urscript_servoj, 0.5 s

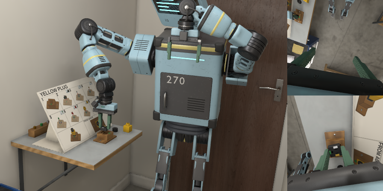R joints -35 129 6 132 -99 39 66, 290 -353 74, 1 0 -100, -2 -100 0, 33. L joints 122 13 -69 88 113 -115 85, 364 26 465, 1 0 -100, 0 100 0, 110. Torso joints 512. Base. Camera 1828 285 714, -92 -27 -27, -29 96 5
servoj([-0.6179, 2.2472, 0.1010, 2.3039, -1.7361, 0.6861, 1.1474]) # right
rq_move(178) # right
servoj([2.1223, 0.2197, -1.2005, 1.5353, 1.9734, -2.0052, 1.4791]) # left
rq_move(0) # left
set_torso([0.512])
set_base([0.000, 0.000, 0.0000])

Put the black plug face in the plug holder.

servoj([-0.6422, 2.2237, 0.1132, 2.3216, -1.7850, 0.7078, 1.3343]) # right
rq_move(199) # right
servoj([2.1159, 0.2203, -1.2041, 1.5340, 1.9714, -2.0033, 1.4760]) # left
set_base([0.000, 0.000, 0.0004])
